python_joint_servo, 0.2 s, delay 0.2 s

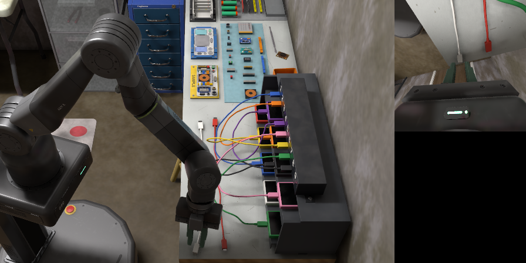R joints -7 51 93 -29 41 114, 572 -66 44, 3 -31 -95, 99 10 0, 22. Torso joints 485. Camera 757 -610 1158, -21 62 -76, 95 32 0
arm.servo_j([-0.121, 0.883, 1.616, -0.498, 0.713, 1.981])
arm.gripper.move(0.022)
torso.move(0.485)

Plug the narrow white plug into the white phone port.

arm.servo_j([-0.123, 0.941, 1.619, -0.534, 0.661, 2.030])
